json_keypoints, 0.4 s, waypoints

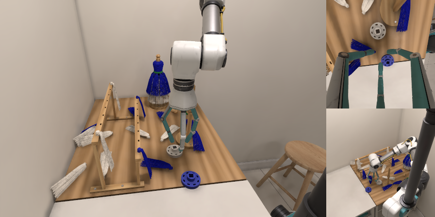R 517 -290 109, 0 0 -100, -61 80 1, 43, tips 0 -28 200, 24 14 199, -24 14 199. Base. Camera 765 137 518, -34 -80 -49, -92 39 1
{"arm": {"points": [517.6, -290.1, 229.0, 536.2, -314.8, 108.8, 497.9, -264.4, 109.2], "thumb": [0.0, -28.3, 199.5], "index": [24.3, 13.9, 199.4], "middle": [-24.3, 14.0, 199.4]}, "base": [0.0, 0.0, 0.000]}

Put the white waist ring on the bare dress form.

{"arm": {"points": [498.4, -359.3, 185.7, 514.6, -387.1, 65.7, 482.4, -332.0, 65.6], "thumb": [0.0, -28.8, 199.6], "index": [24.2, 14.2, 199.6], "middle": [-24.4, 13.9, 199.6]}, "base": [0.0, -0.2, 0.000]}
